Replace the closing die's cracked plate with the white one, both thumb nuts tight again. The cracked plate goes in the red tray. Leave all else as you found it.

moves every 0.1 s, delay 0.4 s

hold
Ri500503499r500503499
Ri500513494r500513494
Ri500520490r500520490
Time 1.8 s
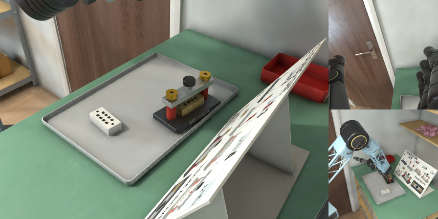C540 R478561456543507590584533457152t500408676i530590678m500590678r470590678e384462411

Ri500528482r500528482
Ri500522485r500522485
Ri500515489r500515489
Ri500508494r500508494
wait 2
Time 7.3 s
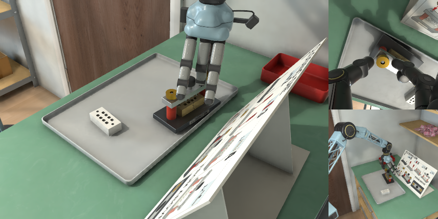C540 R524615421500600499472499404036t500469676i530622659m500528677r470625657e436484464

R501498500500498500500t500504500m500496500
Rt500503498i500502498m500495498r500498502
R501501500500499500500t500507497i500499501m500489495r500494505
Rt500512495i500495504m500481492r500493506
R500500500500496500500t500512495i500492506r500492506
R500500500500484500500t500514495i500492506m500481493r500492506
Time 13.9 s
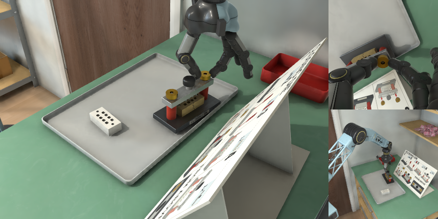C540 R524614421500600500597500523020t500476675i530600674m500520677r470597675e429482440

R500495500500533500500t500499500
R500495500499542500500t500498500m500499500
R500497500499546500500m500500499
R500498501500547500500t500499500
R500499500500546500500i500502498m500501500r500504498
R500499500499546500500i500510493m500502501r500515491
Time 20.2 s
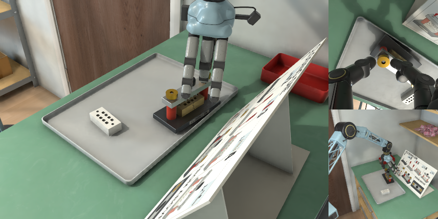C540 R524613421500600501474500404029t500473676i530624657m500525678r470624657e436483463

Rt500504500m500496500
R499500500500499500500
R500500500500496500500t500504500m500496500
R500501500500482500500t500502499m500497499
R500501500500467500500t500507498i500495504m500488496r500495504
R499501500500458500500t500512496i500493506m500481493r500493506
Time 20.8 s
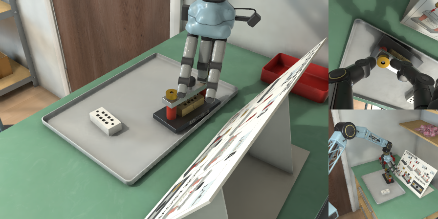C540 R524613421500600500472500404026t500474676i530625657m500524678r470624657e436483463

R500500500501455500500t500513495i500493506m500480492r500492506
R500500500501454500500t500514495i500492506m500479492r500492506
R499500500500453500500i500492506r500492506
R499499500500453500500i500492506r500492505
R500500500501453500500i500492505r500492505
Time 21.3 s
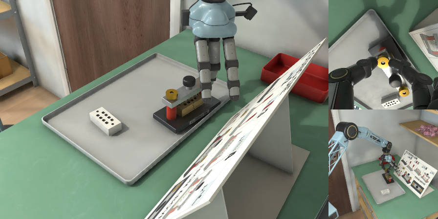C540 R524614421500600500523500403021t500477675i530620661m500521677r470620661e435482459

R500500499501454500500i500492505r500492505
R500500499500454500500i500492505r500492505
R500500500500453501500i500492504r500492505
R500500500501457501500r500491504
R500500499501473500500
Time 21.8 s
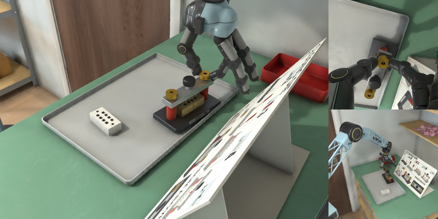C540 R524614421500600500590500456020t500477675i530608670m500521677r470608669e431482449

Ri500495502r500495502
hold
hold
Rt500507498i500500501m500489497
R500499500500504500500t500499500i500503499m500499500r500501500
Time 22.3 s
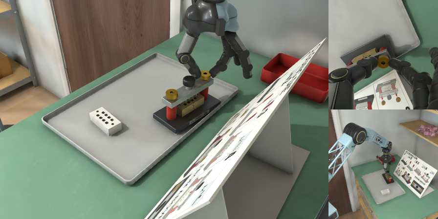C540 R524613421500600500597500523020t500477675i530599674m500521677r470596675e428482440

R500497500500518500500m500501500
R500495500500533500500
R500495500499543500500t500500499m500500499
R500497500499546500500t500499500m500500499
R500499501500546500500t500498500m500502500
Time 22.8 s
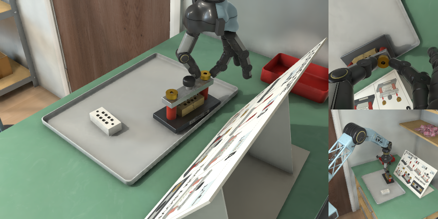C540 R524613421500600500598500517022t500476676i530597676m500522678r470595676e428482440

R500499500500547500500i500507496r500508496
R500499500499547500500t500498501i500516490r500517491
R500500500499546500500t500498500i500516490m500502500r500519489
R500502500500546500500i500516489r500516489
R500503500500547499500i500512491r500510492
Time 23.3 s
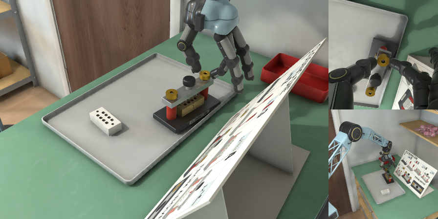C540 R524612421500600500580500440025t500475675i530598675m500523677r470596676e431481449

R500503500499547500500t500499500i500509493r500510492
R500503500499543500500i500506495m500500501
R500503500499526500500
R499502500500509500500r500501499
hold
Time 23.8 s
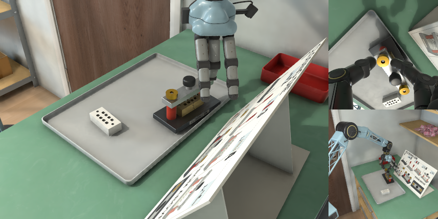C540 R524612421500600500503500400029t500473675i530620661m500525677r470618662e434482459

hold
Rr500502498
hold
Rt500502501m500496500r500502498
Rt500504501m500494500
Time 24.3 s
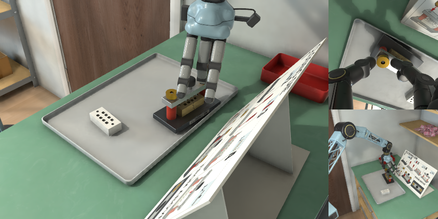C540 R524613421500600500471500404029t500473675i530624657m500525678r470623659e436483464

R501499500500499500500t500504500
Rt500505500m500499500
R500500500500490500500t500504499m500493498
R500501500500474500500t500508497i500495505m500485494r500499500
R500501499500462500500t500513495i500493506m500476490r500496503
R500501500500456500500t500514495i500493506m500476490r500493506
R500500500500454500500t500514495i500492506r500494505
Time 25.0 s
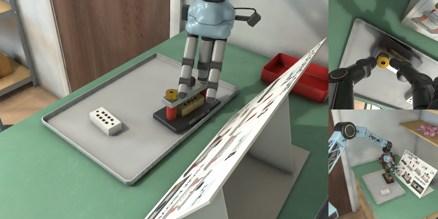C540 R524613421500600500472500404025t500475676i530624657m500523679r470622660e436483464

R500500500501453500500i500492506m500477491r500495503
R500500500501453500500i500492506r500496503
R500500500501453500500i500492505r500498502
R500500500500454500500i500492505
R500500500500454500500
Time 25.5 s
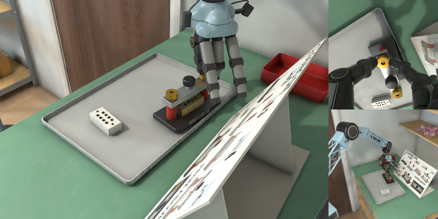C540 R524613421500600499539499408021t500477676i530617664m500521678r470613667e434482456

R500500500500453501500i500493504r500498501
R500500500501453501500r500496502
R500500500501464500500
R500500500500483500500i500497502r500496502
R500500500500496500500i500497501r500495503
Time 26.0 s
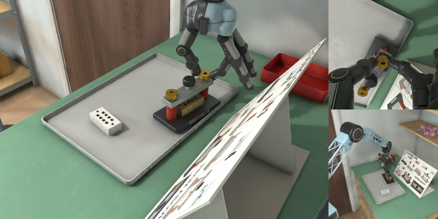C540 R524613421500600499596499473021t500476676i530605671m500521678r470608670e430481446

hold
hold
R500500500500501500500t500507497i500501500m500488496r500499500
R500499500500504500500t500499500m500499500r500502498
R500497500500518500500i500501500m500501500r500503498
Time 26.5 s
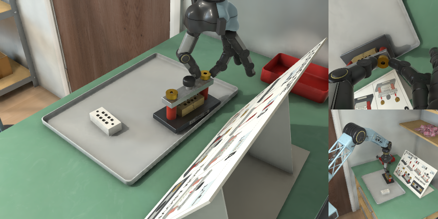C540 R524613421500600500597500524021t500476676i530599675m500521678r470603673e429482440

R500495500500534500500
R500495500500543500500t500499500m500501500
R500497500499546500500
R500499500499546500500t500497500m500503500
R500499501499546500500t500498500
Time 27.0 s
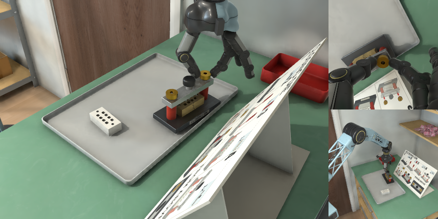C540 R524613421500600500599500512023t500475676i530599675m500522678r470601673e429482441

R500499500500547499500i500507496r500506497
R500500500500547499500i500515491r500514491
R499501499499546500500i500520487m500501500r500515490
R500503500499546500500i500517487r500512491
R500504500500546500500i500509492r500510492
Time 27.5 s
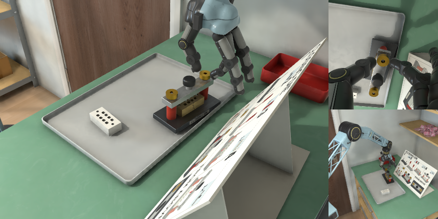C540 R524611421500600500574500433027t500473676i530599675m500524678r470603673e432481452

R500504500500543500500i500505496
R500503500499527500500i500507494r500505496
hold
R500500500500501500500i500505496
Ri500502498
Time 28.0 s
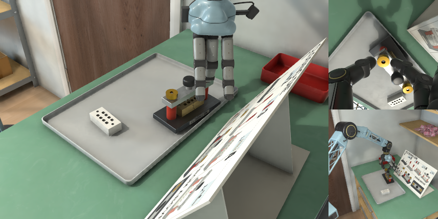C540 R524612421500600500495500400029t500473676i530618663m500525678r470620661e435482461

Rt500502500i500501499m500498500
R500499500500499500500t500505500m500495500
R499499500m500495500
R499500500500499500500t500502500m500495500
R500500500500496500500t500503499m500495498
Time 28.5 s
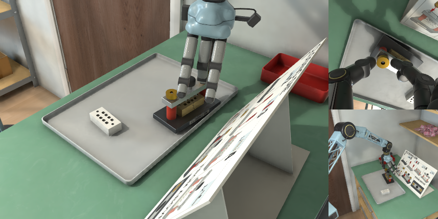C540 R524613421500600500471500404029t500473676i530624658m500525678r470623658e436484464

R500500500500482500500t500509497i500496503m500487495r500498501
R500501500500467500500t500514494i500493506m500479491r500494505
R499500500500458500500t500514494i500493506m500478491r500491507
R500500500501454500500t500514495i500492506r500493506
R500500499501453500500i500492506r500495504
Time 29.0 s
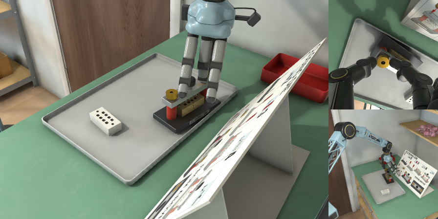C540 R524613421500600500474500403024t500475676i530624657m500523679r470623658e436483464

R500500499501454500500i500492506r500497502
R500500500500454500500i500492505e494499477
R500500500500453500500i500492505r500498501
R500500500501453500500i500493504r500498501
R500500500501454501500i500492504r500497502
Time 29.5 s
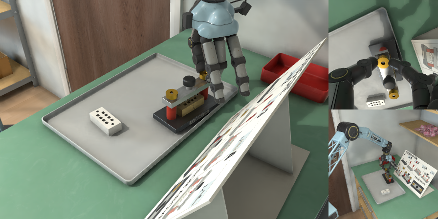C540 R524613421500600500548500412020t500477675i530614665m500520677r470611668e433482455

R500500499500454500500r500495503
R500500499500457500500i500494503
R500500499501473500500i500494503r500498501
Rr500498501
R500500500500499500500
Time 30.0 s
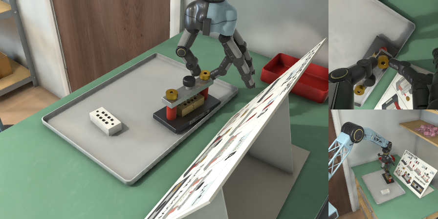C540 R524613421500600500598500481020t500477675i530603672m500520677r470607670e430482444

hold
Rt500511496m500484494r500499501
R500500500500501500500t500504499m500495499r500499500
R500499500500504500500t500499500i500501500m500501500r500501500
R500497500500518500500
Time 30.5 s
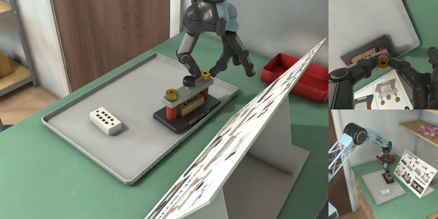C540 R524613421500600500597500524020t500477675i530595676m500520677r470603673e428482439

R500496500500534500500t500499500
R500495499500543500500t500499500m500500499
R500496500499546500500t500498500i500499500m500501500r500502499
R500498500499546500500m500501500
R500499501500546500500i500514492m500502501r500509494
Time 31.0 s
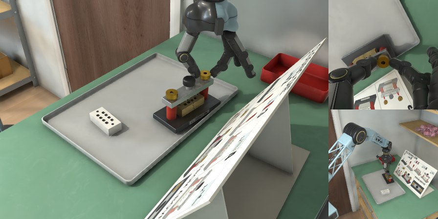C540 R524613421500600500599500512024t500475676i530596676m500523678r470604673e428482441

R500500499500547500500i500521488m500502500
R500501499499547500500t500499500i500522486r500515489
R500502501499546500500i500514490
R500502501499546500500i500510492m500501500r500506495
R500503500499547499500i500507494r500505496
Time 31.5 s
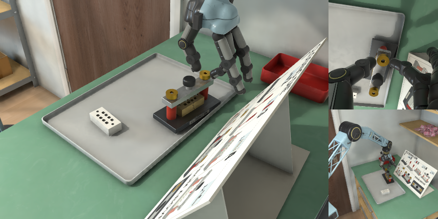C540 R524611421500600500574500433027t500473676i530597675m500523678r470606672e431481451

R500504500500544499500r500505495
R499503500500527500500r500505495
Ri500503497
R500500499r500502498
hold
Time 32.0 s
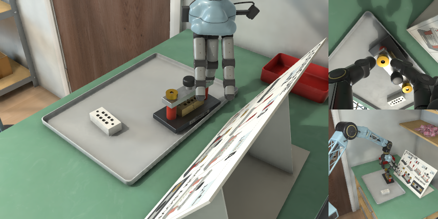C540 R524612421500600500495500400029t500472676i530623659m500525678r470619662e435482461

Rt500502500i500503497m500499500
Rt500505500m500496500
hold
R500500500500499500500t500505500m500496500
R500500500500496500500t500501500m500500501
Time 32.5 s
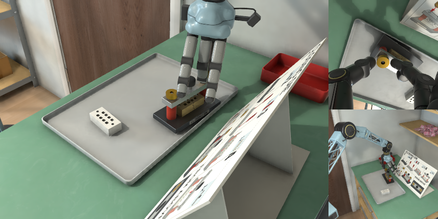C540 R524613421500600500471500404030t500472676i530621660m500525678r470624657e436483463

R500500500500482500500t500505498i500503497m500492497r500498502
R500501500500467500500t500510496i500499501m500483494r500495505
R500501500500458500500t500514494i500495504m500477490r500493506
R500500500501454500500i500493506m500479492r500492506
R500500500501453500500t500514495i500492506m500479492r500492506
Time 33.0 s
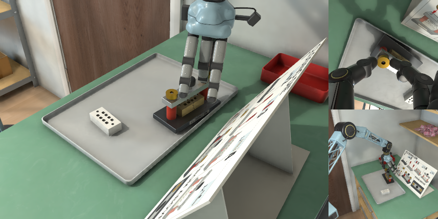C540 R524613421500600500477500403024t500476676i530620661m500523679r470624657e436483463

R500500499501453500500i500493505r500492506
R500500500500454500500r500492505
R500500500500454500500i500499501r500492505
R500500500500453500500r500492505
R500500499501453501500i500501499r500492505
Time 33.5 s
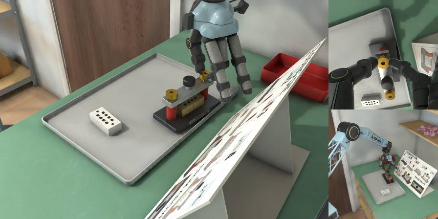C540 R524613421500600500556500417020t500477675i530611668m500521677r470615665e433482455

R500500499501454501500r500492505
R500500499501457500500
R500500500500473500500i500497502r500496502
R500500500500491500500
hold
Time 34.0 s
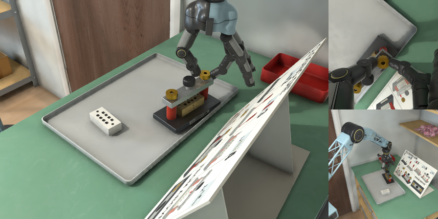C540 R524613421500600500600500491020t500477675i530607671m500521677r470603673e430482445

Rr500498500
Rt500511496m500485494r500499500
Rt500504499i500501500m500495499
R500499499500503500500t500499500m500501500r500502500
R501497499500518500500
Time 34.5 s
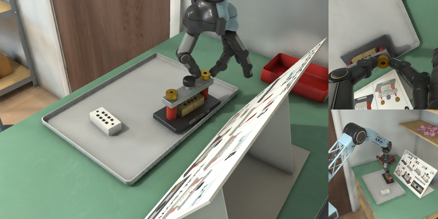C540 R524613421500600500597500523020t500477675i530605672m500521677r470597676e428482440

R501496500500534500500t500499500
R500496501500543500500t500499500m500501500
R499497501499546500500t500498500m500502500r500499500
R500498500499547500500
R500499500500546500500i500503498r500501499
R500500500500546500500i500510493m500501500r500515492
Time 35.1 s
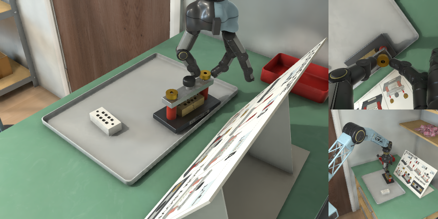C540 R524612421500600500600500497024t500475676i530604673m500522678r470598675e429482443

R500500500499547500500t500499500i500509494m500501500r500517490
R500501500499547500500i500516488r500516490
R500502500499546499500i500512491m500501500r500510492
R500504500499546499500i500508494r500510492
R500504500500543500500i500505496r500509492
